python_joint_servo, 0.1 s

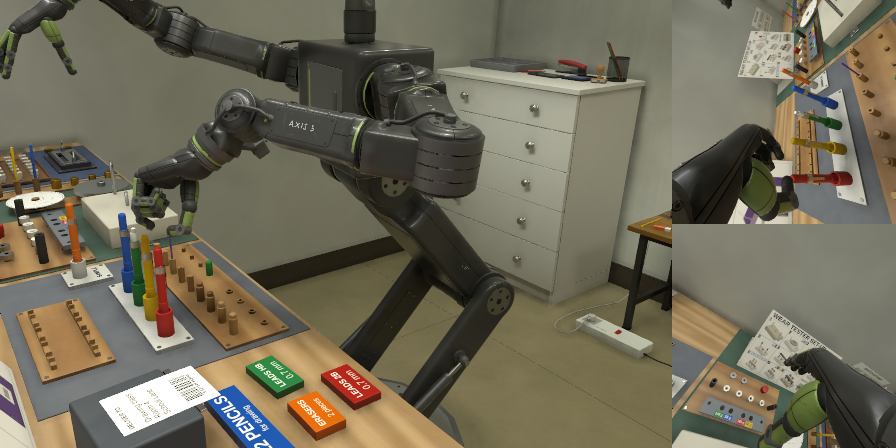R joints 106 37 -72 74 -108 90 -146, 605 -232 356, 0 0 -100, 100 0 0, 96, tips 15 -12 123, 21 106 124, 4 106 125, -13 107 122, -28 104 102. L joints 79 69 -75 124 60 -57 4, 491 242 162, 37 24 -90, -65 76 -7, 14, tips 17 -26 107, 18 -66 108, 6 -44 70, -10 -41 63, -22 -40 57. Torso joints 378. Base. Camera 629 1128 505, -41 -84 -36, -90 44 0
right.servo_j([1.844, 0.648, -1.254, 1.291, -1.877, 1.569, -2.547])
right.gripper.move(0.096)
right.move_thumb(0.015, -0.012, 0.123)
right.move_index(0.021, 0.106, 0.124)
right.move_middle(0.004, 0.106, 0.125)
right.move_ring(-0.013, 0.107, 0.122)
right.move_little(-0.028, 0.104, 0.102)
left.servo_j([1.382, 1.203, -1.318, 2.156, 1.053, -0.988, 0.072])
left.gripper.move(0.014)
left.move_thumb(0.017, -0.026, 0.107)
left.move_index(0.018, -0.066, 0.108)
left.move_middle(0.006, -0.044, 0.070)
left.move_ring(-0.010, -0.041, 0.063)
left.move_little(-0.022, -0.040, 0.057)
torso.move(0.378)
base.move(0.000, 0.000, 0.000)

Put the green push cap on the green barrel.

right.servo_j([1.845, 0.647, -1.254, 1.289, -1.876, 1.569, -2.548])
left.servo_j([1.385, 1.165, -1.371, 2.185, 1.107, -0.965, 0.105])
left.gripper.move(0.013)
left.move_thumb(0.017, -0.027, 0.107)
left.move_index(0.017, -0.066, 0.108)
left.move_middle(0.006, -0.044, 0.073)
left.move_ring(-0.010, -0.040, 0.064)
left.move_little(-0.022, -0.040, 0.059)
